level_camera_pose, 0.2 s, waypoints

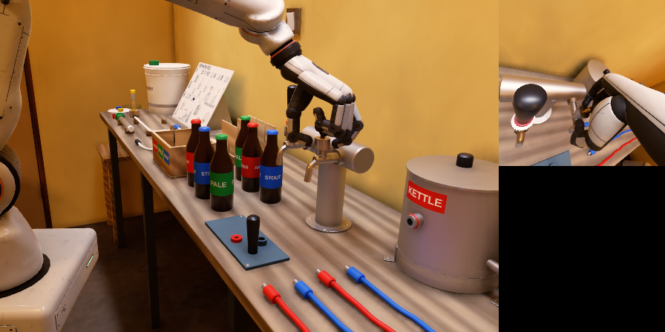R 154 252 892, -1 100 -1, 98 1 -18, 21, tips 24 37 155, 24 96 156, 9 61 105, -14 58 90, -31 56 83. Base. Camera 467, 0 31 95, 100 -1 0
R538563473499600499598501482021t500500500i500500500m500500500r500500500l500500500 B500500500

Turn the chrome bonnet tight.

R539563473500600500600500507021t499500500m500500499r500500502l501500501
